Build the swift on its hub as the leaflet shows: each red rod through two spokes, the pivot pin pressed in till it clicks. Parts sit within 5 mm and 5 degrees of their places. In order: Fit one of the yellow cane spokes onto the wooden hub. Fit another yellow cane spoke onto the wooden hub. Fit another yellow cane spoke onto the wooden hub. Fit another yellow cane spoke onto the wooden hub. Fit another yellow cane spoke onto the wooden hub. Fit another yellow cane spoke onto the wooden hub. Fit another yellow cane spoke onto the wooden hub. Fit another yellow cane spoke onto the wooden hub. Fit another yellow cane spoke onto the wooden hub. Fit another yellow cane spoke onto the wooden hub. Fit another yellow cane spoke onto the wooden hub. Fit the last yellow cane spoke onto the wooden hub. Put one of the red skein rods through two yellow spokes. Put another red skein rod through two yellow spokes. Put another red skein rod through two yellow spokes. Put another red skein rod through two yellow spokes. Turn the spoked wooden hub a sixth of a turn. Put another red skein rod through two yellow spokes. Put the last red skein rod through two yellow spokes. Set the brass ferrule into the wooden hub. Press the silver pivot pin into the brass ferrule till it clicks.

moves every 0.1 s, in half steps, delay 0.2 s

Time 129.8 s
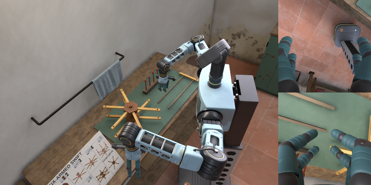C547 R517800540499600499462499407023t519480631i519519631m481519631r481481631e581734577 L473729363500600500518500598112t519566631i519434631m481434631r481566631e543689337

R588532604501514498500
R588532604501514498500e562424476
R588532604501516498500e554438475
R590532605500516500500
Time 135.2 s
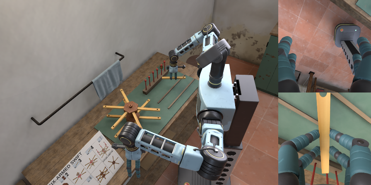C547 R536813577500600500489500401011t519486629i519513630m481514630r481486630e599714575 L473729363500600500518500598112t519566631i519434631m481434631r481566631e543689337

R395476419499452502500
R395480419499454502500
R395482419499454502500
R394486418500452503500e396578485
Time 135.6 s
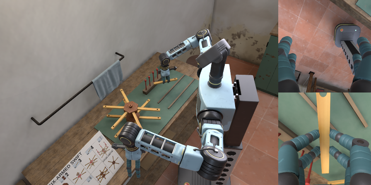C547 R518808564501600500517500401011t519486629i519513630m481514630r481486630e589727577 L473729363500600500518500598112t519566631i519434631m481434631r481566631e543689337

R394490418500452503500
R395492416502452501500
R397492418502452501500
R405494420502452501500
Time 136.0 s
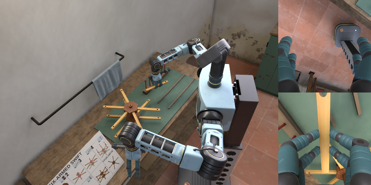C547 R501806551500600500543500410011t519486629i519513630m481514630r481486630e572740575 L473729363500600500518500598112t519566631i519434631m481434631r481566631e543689337

R416496426500452503500
R436498437499458502500
R455500450499466502500
R474500468499478502500
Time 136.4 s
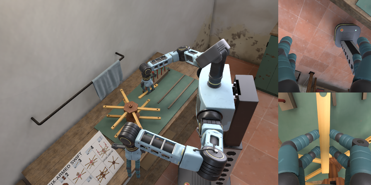C547 R484805537501600500566500425011t519486629i519513630m481514630r481486630e554748568 L472729363500600500518500598112t519566631i519434631m481434631r481566631e543689337

hold
R497500495502494501500
hold
hold
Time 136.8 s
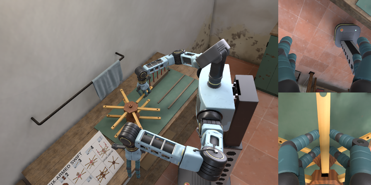C547 R478805531501600500577499436011t519486629i519513630m481514630r481486630e547750563 L472729363500600500518500598112t519566631i519434631m481434631r481566631e543689337

hold
hold
R503498503
R505498504
hold
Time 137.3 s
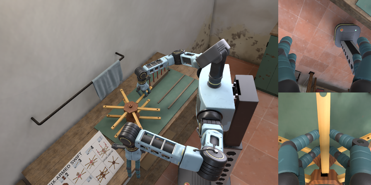C547 R477805531500600501578500437011t519486629i519513630m481514630r481486630e547750563 L472729363500600500518500598112t519566631i519434631m481434631r481566631e543689337

hold
hold
R497500497497502500500
R492500491496504499500
R489498488
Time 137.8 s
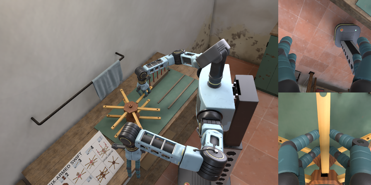C547 R478805531500600500578500437011t519486629i519513630m481514630r481486630e547750563 L473729363500600500518500598112t519566631i519434631m481434631r481566631e543689337

R487498484
R485498480t500520490
R482500475
R480498473
